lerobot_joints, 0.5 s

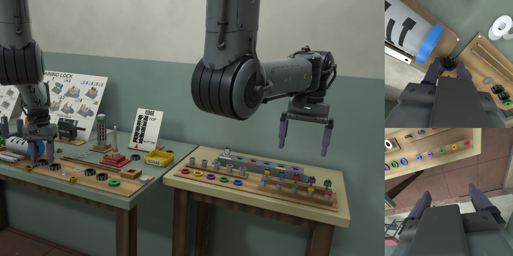R joints -4 -2 16 103 -2 -99 -14, 394 -345 993, 0 0 -100, 0 -100 0, 94. L joints -4 -6 46 79 4 -71 -22, 263 474 825, 0 0 -100, 48 -88 0, 45. Torso joints 677. Base. Camera -416 -399 1244, 87 40 -27, 43 -90 5
{"right_j1.pos": -4.1, "right_j2.pos": -1.5, "right_j3.pos": 16.3, "right_j4.pos": 102.9, "right_j5.pos": -2.3, "right_j6.pos": -98.5, "right_j7.pos": -14.1, "right_grip.pos": 100, "left_j1.pos": -4.2, "left_j2.pos": -6.3, "left_j3.pos": 46.2, "left_j4.pos": 78.7, "left_j5.pos": 4.2, "left_j6.pos": -71.3, "left_j7.pos": -21.9, "left_grip.pos": 48, "t1.pos": 676.9, "forward.pos": 0.0, "left.pos": 0.0, "turn_left.pos": 0.0}

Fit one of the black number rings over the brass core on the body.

{"right_j1.pos": -4.1, "right_j2.pos": -1.5, "right_j3.pos": 16.3, "right_j4.pos": 102.9, "right_j5.pos": -2.3, "right_j6.pos": -98.6, "right_j7.pos": -14.1, "right_grip.pos": 100, "left_j1.pos": -4.5, "left_j2.pos": -6.5, "left_j3.pos": 46.1, "left_j4.pos": 79.1, "left_j5.pos": 4.2, "left_j6.pos": -71.0, "left_j7.pos": -21.9, "left_grip.pos": 5, "t1.pos": 676.9, "forward.pos": 0.0, "left.pos": 0.0, "turn_left.pos": 0.0}
